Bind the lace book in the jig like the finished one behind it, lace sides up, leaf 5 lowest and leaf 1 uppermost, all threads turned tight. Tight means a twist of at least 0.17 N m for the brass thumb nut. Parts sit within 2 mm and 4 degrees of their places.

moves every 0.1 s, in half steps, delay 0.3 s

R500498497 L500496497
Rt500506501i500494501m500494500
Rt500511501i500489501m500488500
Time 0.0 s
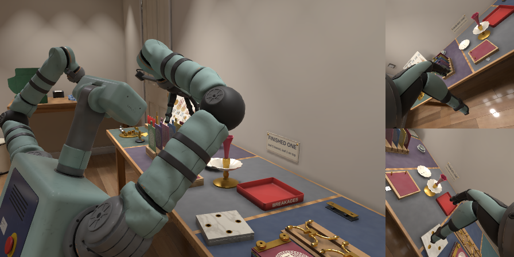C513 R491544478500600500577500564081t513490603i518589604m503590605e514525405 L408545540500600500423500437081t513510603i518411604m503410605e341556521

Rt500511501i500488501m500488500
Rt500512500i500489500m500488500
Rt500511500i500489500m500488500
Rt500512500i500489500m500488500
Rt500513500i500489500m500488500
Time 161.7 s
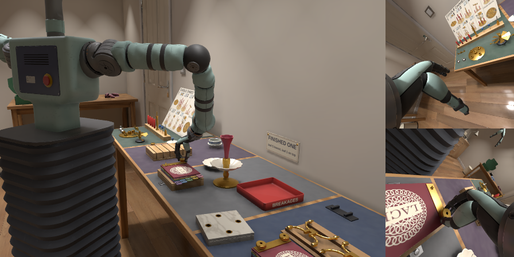C513 R489604561500600499428500569017t512525604i518555605m503552605e502501506 L330545683500600500450500413081t513510603i518411604m503410605e261479620

R498498496500600500500
R498498496500602500500i499487496m501495498e476546461
R498498499501604498500
R499498502501604498500
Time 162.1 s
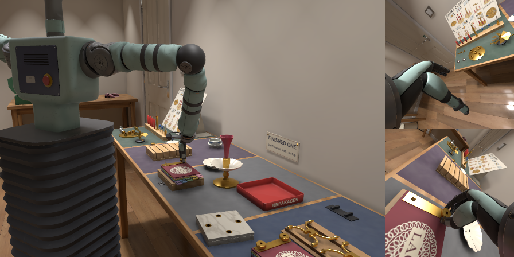C513 R489604561500600499496501600016t512525604i518556605m503552604e497502494 L330545683500600500450500413081t513510603i518411604m503410605e261479620

R498498499501602498500
R500498500500602497500e465610501
R500498500498604499500
R499498502498602499500
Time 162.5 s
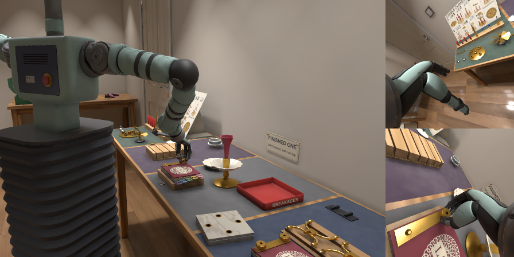C513 R489604560499600500568501574016t513525604i518556605m503552604e492515487 L329545683500600500450500413081t513510603i518411604m503410605e262478620

R500498503500602497500e402654534
R500498500498586499500
R500498500498546499500
R500498500t502517494i499489496m500497499
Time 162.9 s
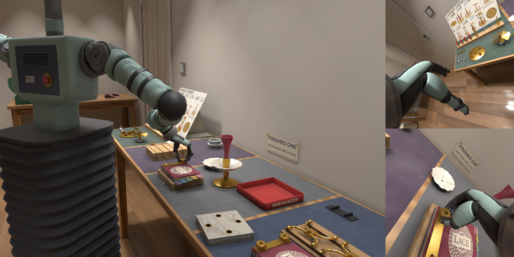C513 R489604560499600500600501505016t513524604i518555605m503551604e482541489 L329545683500600500450500413081t513510603i518411604m503410605e261478620

Rt502513496i499491497m500499499
R501498498
hold
Rt502511497i500492498m500498500
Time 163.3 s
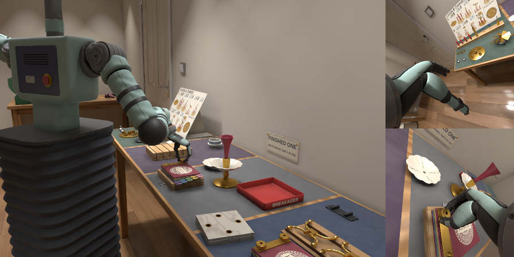C513 R489604560500600500594500466016t513524604i518555605m503551604e467558494 L329545683500600500450500413081t513510603i518411604m503410605e261479620

Rt501505499i500497499m500499500e493506499
R501496498500498500500t500499500i500501500m500501500
R501496498500494500500t500499500e494502495
R501498498500490500500t500498500i500502500m500502500e495498493
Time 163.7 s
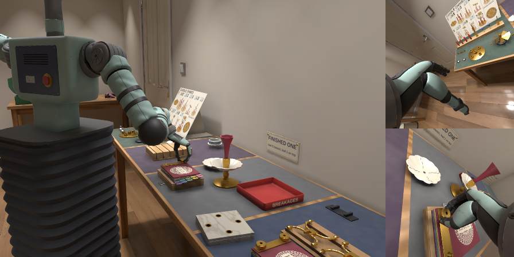C513 R489604560500600500594500466017t513524604i518555605m503552604e467559494 L329545683500600500450500413081t513510603i518411604m503410605e261479620

R501498498500480500500t500498500i500502500m500503500e504486483
R501498498500462500500t500497500i500504500m500504500e526462470
R500498500502436501500t500497500i500502500
R500498500502410501500i499500500
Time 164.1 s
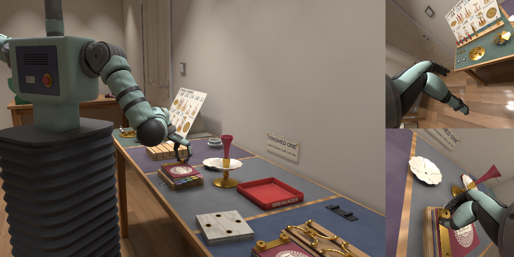C513 R489604560500600500596500472021t512521605i518557605m503553604e466559493 L329545683500600500450500413081t513510603i518411604m503410605e261479620

R501498498502396501500i500499500m500503501e587352467
R501498498502394501500i500500501
R500496497500394503500i501501500m500503501
R498496499500392503500
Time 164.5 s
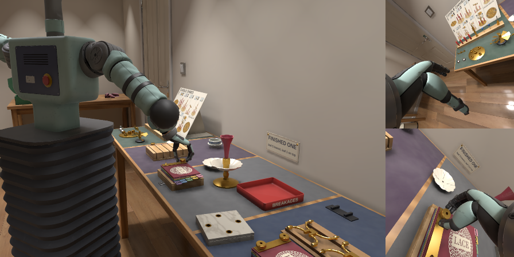C513 R489604561501600500596500526027t512518605i517559605m503557604e478543485 L329545683500600500450500413081t513510603i518411604m503410605e261479620

R500496500502392501500
R500498500502394501500
R500498500500404503500
R503496500500416503500
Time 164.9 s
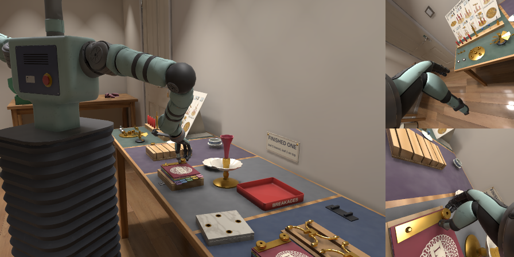C513 R489604561500600499547500588029t512518605i518560605m503560605e491515484 L329545683500600500450500413081t513510603i518411604m503410605e262478620

R503494500502422501500e535458570
R503494500500414500500
R500496497497400500500e523492568
R501496498497394500500
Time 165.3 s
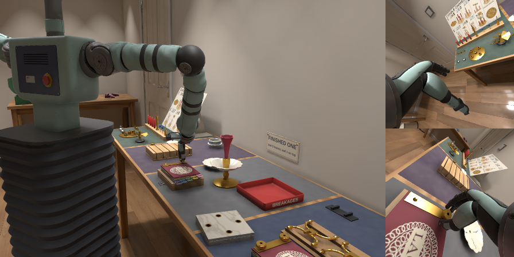C513 R489604561500600501478499598029t512518605i518560605m503560605e498502495 L330545683500600500451500413081t513510603i518411604m503410605e261478620

R503500497497394500500
R501498498497394500500
R500498500498394499500
R500498503500394500500
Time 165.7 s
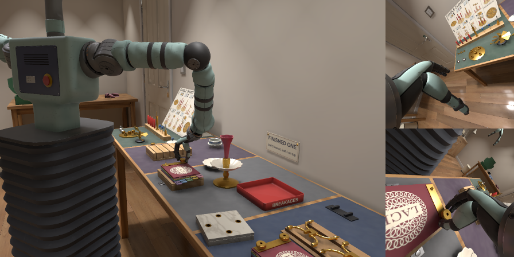C513 R489604561500600501417500556029t512518605i518560605m503560605e502500509 L330545683500600500450500413081t513510603i518411604m503410605e261479620

R497496503499392502500
R497496503498392499500e502500576
R500498503500394497500
R499496502498394499500
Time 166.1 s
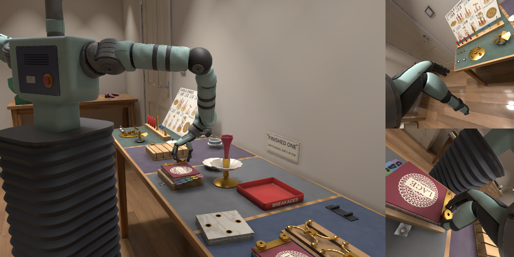C513 R489604560499600501402499479029t512518605i518560605m503560605e505503522 L330545683500600500450500413081t513510603i518411604m503410605e261479620

R499496502498394499500
R499498502500394500500e489484570
R499498502500392500500
R499498502501392498500
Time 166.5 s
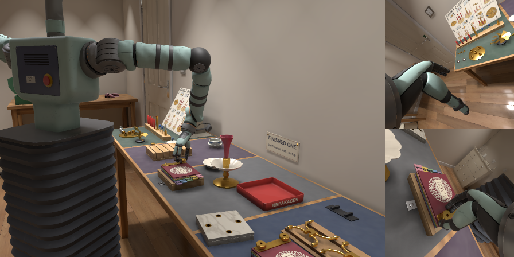C513 R489604560499600500448500415029t512518605i518560605m503560605e504503538 L330545683500600500451500413081t513510603i518411604m503410605e261479620

R497498500501394498500e492498530
R499498502500394500500
R498498499500402500500
R498496499501440498500
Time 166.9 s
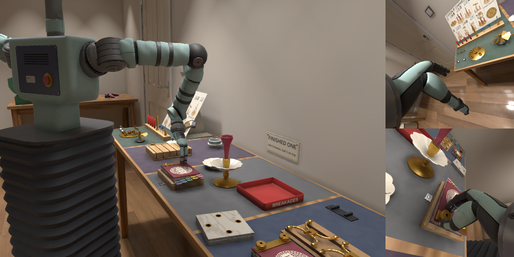C513 R489604560500600500527500404029t512518605i518560605m503560605e502499551 L329545683500600500450500413081t513510603i518411604m503410605e261479620

R499498502501478498500
hold
hold
R500498497500502500500
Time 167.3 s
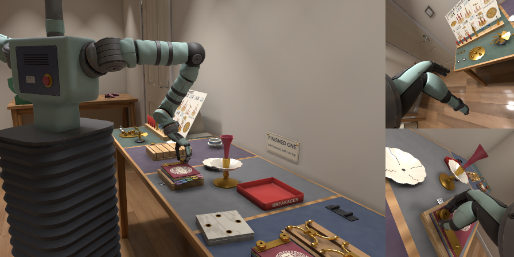C513 R489604561500600500575500434029t512518605i518560605m503560605e500498556 L329545683500600500450500413081t513510603i518411604m503410605e261479620

hold
Rt500506500i500496500m500495500
R500498497500502500500
R503498497500504500500t500506500i500496500m500495500
R501498498500506500500t500501500i500496500m500495500
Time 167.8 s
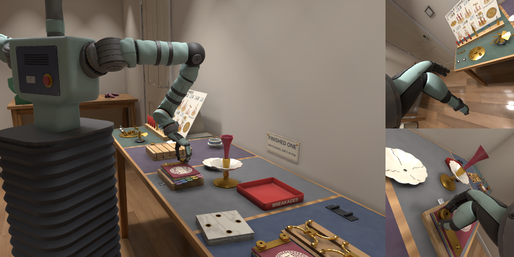C513 R489604561500600500575500434029t512518605i518560605m503560605e500498556 L329545683500600500450500413081t513510603i518411604m503410605e261479620

R501498498502506501500i500496500
R500498497502506501500t501508498i499497499m500498499
R500498497500510500500t502515496i499494498m501498498
R501498498500516500500t502521493i499490496m501496497
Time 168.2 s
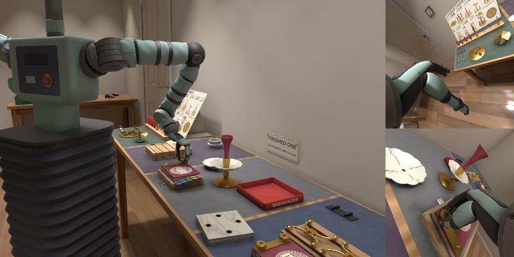C513 R489604561500600500573500432021t512521605i518556605m503554605e500498556 L329545683500600500450500413081t513510603i518411604m503410605e261479620

R501498498500534500500
R500498497500558500500t503520494i500489497m500495499
R501498496500578500500m500494498
R503498497500594500500t505519494
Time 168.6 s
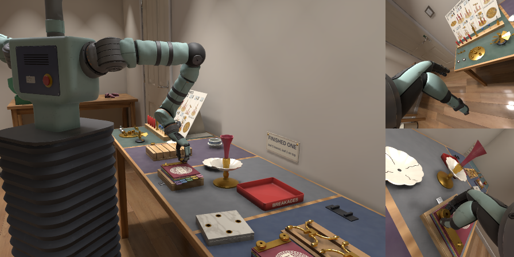C513 R489604561499600500568500426018t512523604i518554605m504553604e500498555 L329545683500600500450500413081t513510603i518411604m503410605e261479620

R503498497500600500500
R501498496500602500500
R501498496500604500500
R503498497500604500500
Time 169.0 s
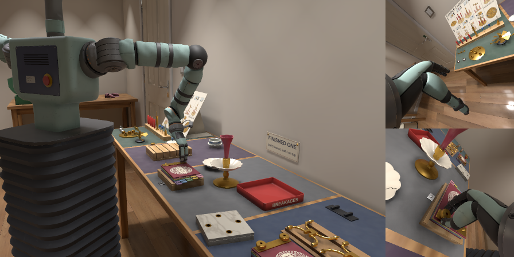C513 R489604561500600500518500402017t510524604i519554605m504553605e502501549 L329545683500600500450500413081t513510603i518411604m503410605e261479620

R503498497500604500500
R501498496501602498500
R501498496501602498500
R501498496502604501500t507519494m500495498
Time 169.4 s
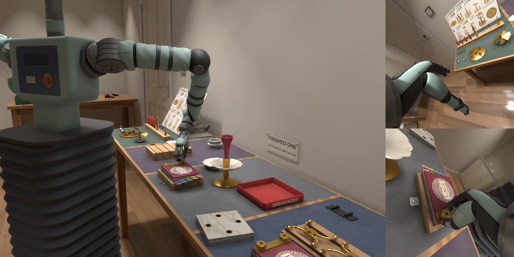C513 R489604561500600499444499417017t510524604i519554605m503552605e504505537 L329545683500600500450500413081t513510603i518411604m503410605e261479620

R501498496502604501500
R501498496500604500500
R501498496500604500500
R500498494501602498500
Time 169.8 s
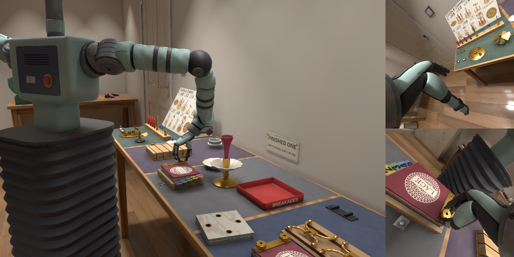C513 R489604561500600500402500481017t510524604i519554605m503553605e505505523 L330545683500600500450500413081t513510603i518411604m503410605e261479620

R500498494501602498500i498488496
R500498497502604501500
R498498499502602501500
R497498497501598498500
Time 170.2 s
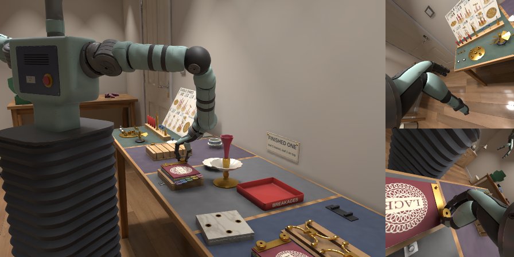C513 R489604561500600499417500556017t512525604i519555605m503552605e502502509 L330545683500600500450500413081t513510603i518411604m503410605e261479620

R498500496498596499500
R498498496498598499500
R500498497500602500500t502517494i500486495m500497499
R500498497501604498500
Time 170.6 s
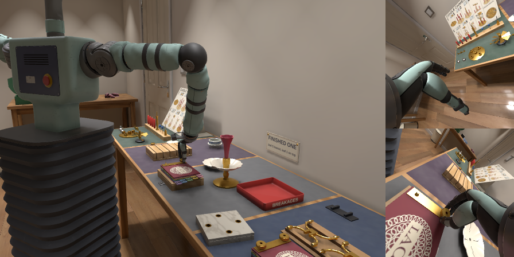C513 R489604561500600500479500598016t514525604i517556605m503552604e498501497 L330545683500600500450500413081t513510603i518411604m503410605e261479620

R498498499501604498500
R500498500501604498500e469596489
R500498500498604499500
R500498500498602499500
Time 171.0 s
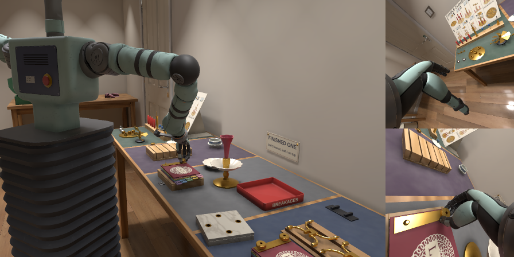C513 R489604561499600500552501585016t514525604i518555605m503551604e493511487 L329545683500600500450500413081t513510603i518411604m503410605e261479620

R500498500498602499500e434634524
R502498501500602497500e396654540
R500498500498586499500
R500498497498548499500t504520494i499489497m501499500
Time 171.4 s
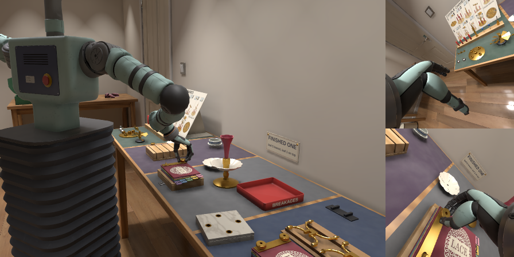C513 R489605560499600500597501523016t513524604i519555605m503551604e484535486 L329545683500600500450500413081t513510603i518411604m503410605e261478620

hold
hold
hold
R504498498500498500500t502511497i499492498e494502500
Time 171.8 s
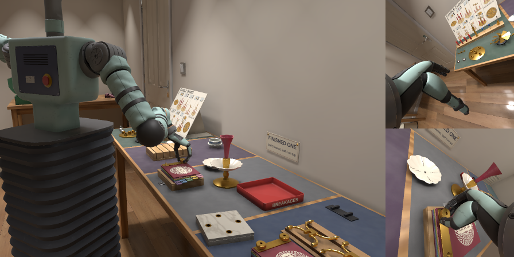C513 R489605560499600500594501466016t512524604i519554605m503551604e465560494 L329545683500600500450500413081t513510603i518411604m503410605e261479620

R503498500500496500500t500502500i500499500m500499500e491502498
R503498500500494500500t500499500i500501500m500501500e497500495
R501498498500490500500t500499500i500502500m500502500e505494491
R501498498500476500500t500499500i500502500m500503500e528470480
